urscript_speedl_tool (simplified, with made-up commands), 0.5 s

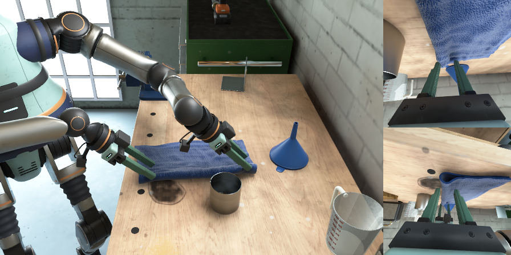R -106 612 664, 69 71 10, -13 -2 99, 35. L 144 613 699, 66 75 9, -13 -1 99, 35. Camera 652, 0 58 81, 100 0 0

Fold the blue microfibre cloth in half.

right: speedl(in_tool([0.025, 0.063, -0.108, 0.10, 0.05, 0.11]), a=5)
right: rq_move(123)
left: speedl(in_tool([-0.017, 0.008, -0.065, 0.14, 0.13, 0.29]), a=5)
left: rq_move(108)
